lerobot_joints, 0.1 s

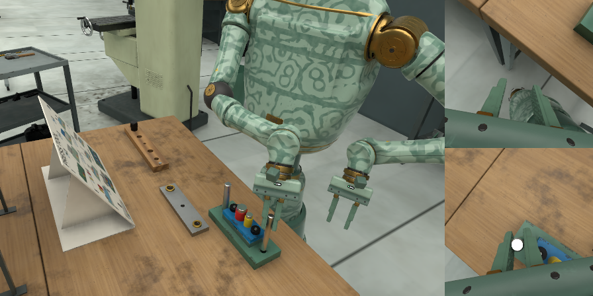R joints 42 -11 -80 75 41 -89 -103, 388 175 128, 43 24 -87, 51 -86 2, 15. L joints -12 64 -65 132 4 -82 -61, 171 280 65, 46 9 -88, 17 -99 -1, 39. Torso joints 512. Base. Camera 935 440 699, -67 -53 -52, -66 75 8
{"right_j1.pos": 42.4, "right_j2.pos": -10.7, "right_j3.pos": -80.3, "right_j4.pos": 75.0, "right_j5.pos": 41.2, "right_j6.pos": -88.7, "right_j7.pos": -102.6, "right_grip.pos": 14, "left_j1.pos": -11.7, "left_j2.pos": 63.5, "left_j3.pos": -65.0, "left_j4.pos": 132.0, "left_j5.pos": 3.5, "left_j6.pos": -81.8, "left_j7.pos": -60.7, "left_grip.pos": 35, "t1.pos": 511.5, "forward.pos": 0.0, "left.pos": 0.0, "turn_left.pos": 0.0}

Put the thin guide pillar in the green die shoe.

{"right_j1.pos": 42.1, "right_j2.pos": -10.7, "right_j3.pos": -80.7, "right_j4.pos": 74.6, "right_j5.pos": 40.6, "right_j6.pos": -87.9, "right_j7.pos": -102.5, "right_grip.pos": 8, "left_j1.pos": -11.7, "left_j2.pos": 63.5, "left_j3.pos": -65.0, "left_j4.pos": 132.0, "left_j5.pos": 3.5, "left_j6.pos": -81.8, "left_j7.pos": -60.7, "left_grip.pos": 35, "t1.pos": 511.6, "forward.pos": 0.0, "left.pos": -0.1, "turn_left.pos": 0.0}
